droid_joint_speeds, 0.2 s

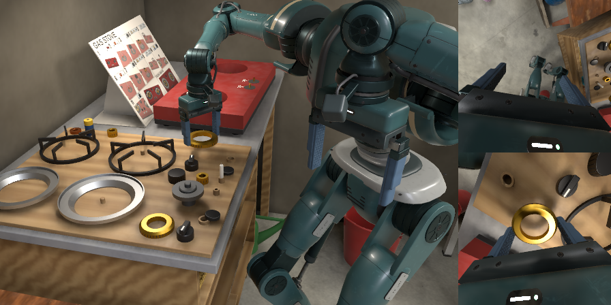R joints 72 87 -85 139 -100 82 -50, 280 -316 63, 0 0 -100, 98 20 0, 86. L joints 117 70 -87 127 -65 106 -107, 316 272 269, 0 0 -100, 22 -98 0, 110. Torso joints 351. Base. Camera 699 643 586, -41 -78 -48, -89 46 0

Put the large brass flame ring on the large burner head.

[0.39, 0.74, 0.22, 0.01, 0.58, 0.28, -0.76, 0.31, 0.03, -0.02, 0.02, -0.03, 0.03, 0.03, 0.00, 0.00, -0.017, 0.000, 0.000, 0.00]
